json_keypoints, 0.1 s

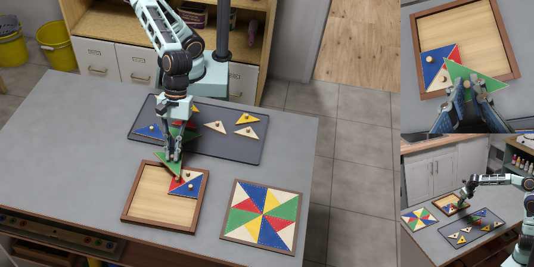R 596 10 83, 44 -5 -90, -11 -99 -1, 11. Camera 1375 163 1074, -66 -6 -75, -8 100 -1
{"arm": {"points": [543.5, 15.0, 190.9, 597.8, 25.0, 83.2, 594.2, -5.9, 83.0]}}

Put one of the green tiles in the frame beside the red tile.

{"arm": {"points": [566.2, 0.1, 179.3, 621.0, -1.8, 72.1, 616.6, -21.6, 72.1]}}
